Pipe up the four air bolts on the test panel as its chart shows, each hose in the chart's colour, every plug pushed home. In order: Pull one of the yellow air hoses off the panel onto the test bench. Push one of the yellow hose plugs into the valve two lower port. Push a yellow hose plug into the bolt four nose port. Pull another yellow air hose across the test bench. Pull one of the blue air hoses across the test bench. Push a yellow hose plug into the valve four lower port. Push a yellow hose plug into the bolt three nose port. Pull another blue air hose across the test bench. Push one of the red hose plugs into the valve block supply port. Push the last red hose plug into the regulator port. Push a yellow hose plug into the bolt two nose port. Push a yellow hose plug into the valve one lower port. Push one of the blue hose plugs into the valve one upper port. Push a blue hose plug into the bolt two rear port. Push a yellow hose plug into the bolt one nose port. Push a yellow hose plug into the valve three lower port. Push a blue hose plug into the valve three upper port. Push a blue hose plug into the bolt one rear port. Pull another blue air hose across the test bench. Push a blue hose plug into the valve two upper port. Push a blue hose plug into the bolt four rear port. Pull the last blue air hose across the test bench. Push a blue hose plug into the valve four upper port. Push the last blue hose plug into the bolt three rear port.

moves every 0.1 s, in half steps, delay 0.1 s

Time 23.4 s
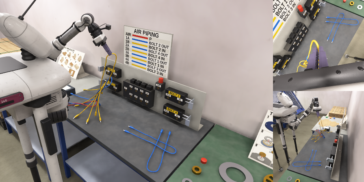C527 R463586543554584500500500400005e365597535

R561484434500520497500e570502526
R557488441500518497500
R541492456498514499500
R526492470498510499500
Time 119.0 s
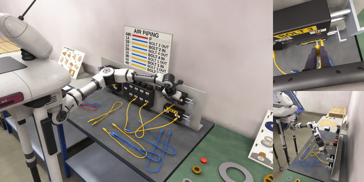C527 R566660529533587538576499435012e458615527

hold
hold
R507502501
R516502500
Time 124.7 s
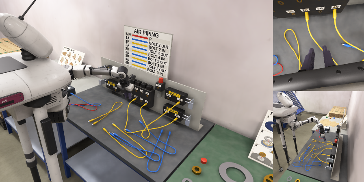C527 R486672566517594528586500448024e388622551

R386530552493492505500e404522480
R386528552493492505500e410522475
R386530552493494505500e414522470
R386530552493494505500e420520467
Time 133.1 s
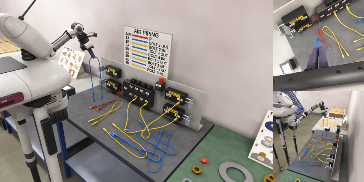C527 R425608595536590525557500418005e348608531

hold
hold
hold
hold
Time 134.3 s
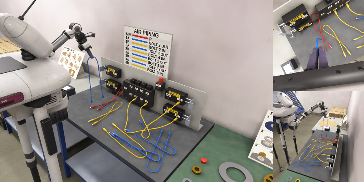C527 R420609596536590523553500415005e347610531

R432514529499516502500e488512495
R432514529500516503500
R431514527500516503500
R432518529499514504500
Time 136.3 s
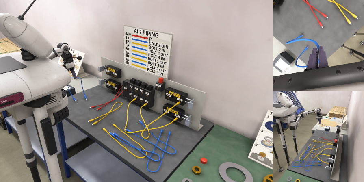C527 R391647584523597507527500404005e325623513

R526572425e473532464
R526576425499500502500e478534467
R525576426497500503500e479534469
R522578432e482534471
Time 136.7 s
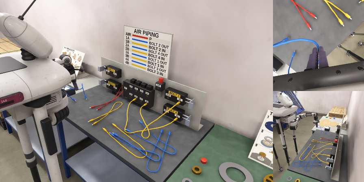C527 R397663567521597506527501404005e319631505

R523578438
R519582445
R516586451
R517586454
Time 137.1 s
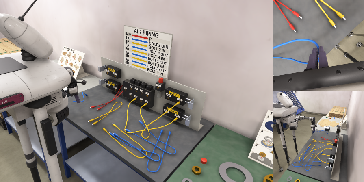C527 R402681554520598506527500404005e316639500

R517584456e496534483
R516582458
R513576461
R511558470
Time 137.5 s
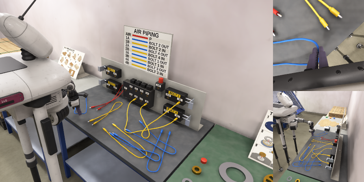C527 R405699544520598505527500404005e315648496

R507536480502500501518
R504518490
hold
hold
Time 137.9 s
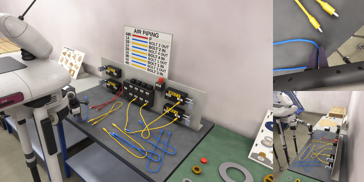C527 R407708539520598506527501404005e315653494

hold
hold
R499498502
R497490500
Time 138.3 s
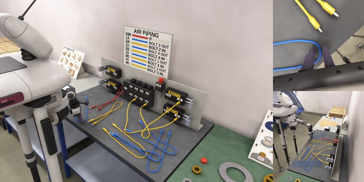C527 R407708539520598506527501404023e315653494

R496480499
R494464498
R491450498
R487444497e495468490
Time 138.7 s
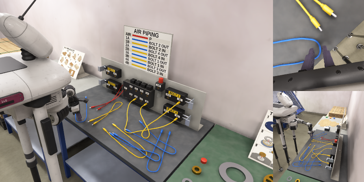C527 R406702539520598506527501404023e314651493

R487446497e495468490
R491460498e498490493
R496474499e500506500
Re502506501
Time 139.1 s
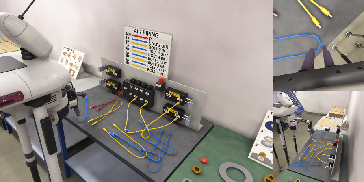C527 R403692538520598506527501404023e313646491

R500496500
hold
hold
R503496508498512499500
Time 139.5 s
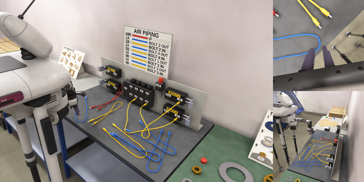C527 R403691538520598506527501404023e313647491

R507492519500526497500
R514484533500544494500
R519480546499560492500
R521480552499570489500
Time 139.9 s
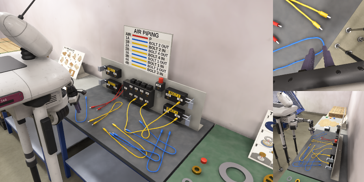C527 R406688545524597498496499400023e316648499

R522486554499574489500
R524492555498576490500e541504575
R522498557497576492500e548498579
R521500558495576493500e556504578
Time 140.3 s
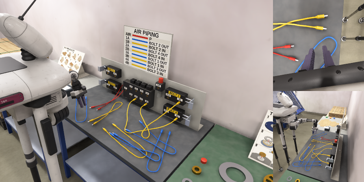C527 R410686555526595484449500414023e322650510

R521500555494576492503e560486577
R521502555492576493500e563454574
R519502557494576495500e569432573
R519502557493576496500e578414568
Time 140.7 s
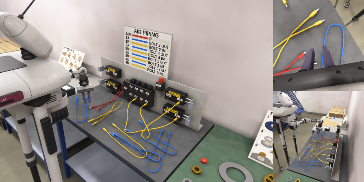C527 R415686568516592465410499456023e335646527

R518502558491576498500e591426566
R520498560491576498500e603422558
R520504560493576499500e608442552
R517508560493576502500e608478547
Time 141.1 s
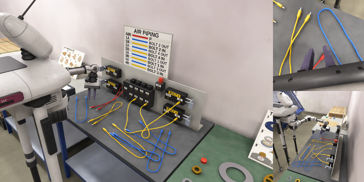C527 R419686580495589455401500512026e355629542

R516514554493572502500e595502538
R508526539495560503500
R500532521497544503500
R495534503499524502500
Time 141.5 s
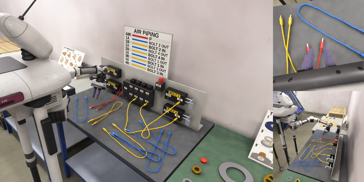C527 R422690591472587459418500557026e375628550

R493528496
R494516495500502500500
hold
hold
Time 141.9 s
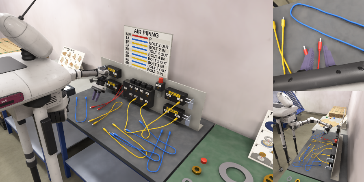C527 R421694590469586460422501563026e375631550

hold
R498512499503500500503
R498524496505500497500
R495542493508500494500e474512493
R492552491509498492500e468512491
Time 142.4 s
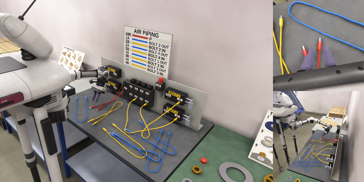C527 R421697590470587462422500562026e374632550

R491548489508498494500
R492538491
R494528492501500498500
R497518495
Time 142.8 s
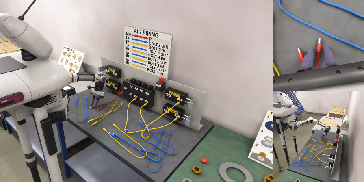C527 R419707588474590467421500562029e368635548

hold
R500506497500500500471
hold
hold
hold
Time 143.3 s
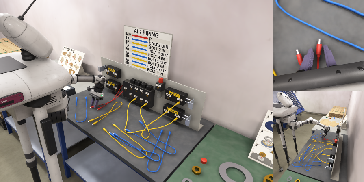C527 R419708587474591467421500562029e367636548

hold
hold
hold
hold
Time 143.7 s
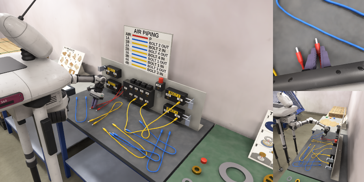C527 R419708587474591467421500562012e367636548

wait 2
R499498502
R500488503
R494472498
R481460486e474474488
R461460466500498500500e452466476
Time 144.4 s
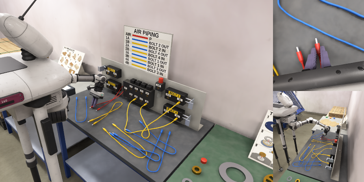C527 R418706587474591467421500562012e367635548

R446464450500496500500e431468464
R441466443498494499500e428472458
R445466444497490500500e435470456
R467470455499474502500
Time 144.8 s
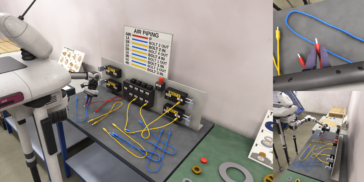C527 R408698578475591467420500560012e353628541

R495470472500456500500
R520470489498440499500e488490489
R537470498497430500500e497488495
R544470501500426500500e497488495
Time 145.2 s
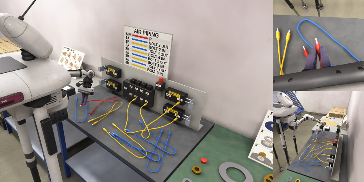C527 R407690571489591460404500527012e346623535

R546470503500424500500e491486489
R546468503500424500500e486484485
R547470504500424500500e485484484
R547472507500424500500e485478481
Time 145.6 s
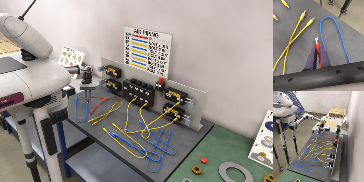C527 R415684571509591459403500478012e345621533

R547474510500424500500e486474480
R552482519500424500500e493476486
R557490532500424500500e505472494
R565498544500424500500e510494506
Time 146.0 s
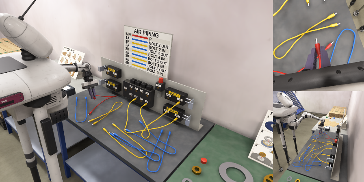C527 R426679574530591471430500428012e342616530

R569502549500424500500e517502514
R570504551501424498500e525492517
R569504552503424500500e530488518
R569506552502424501500e537494524
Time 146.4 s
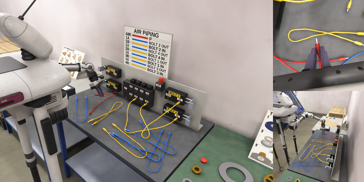C527 R441679584542591491480500402012e346614532

R566506552502424501500e544498528
R561504548502424501500e547498528
R558504543502424501500e553500530
R558504546502430501500e563504534
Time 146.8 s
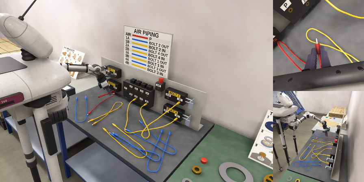C527 R456680595538591517542500409012e359613540

R560508550502438501500e576502535
R554510550502456501500e576504532
R546510545502474501500e564506524
R529510533e542508516
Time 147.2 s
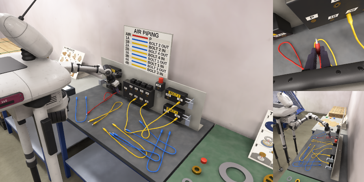C527 R468681604529591530572500431012e371614545

R517506520
R506504508
hold
R500500500
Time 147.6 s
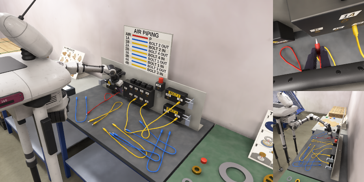C527 R472683609527591532576500435012e377615548

hold
hold
R509504502
R516506506
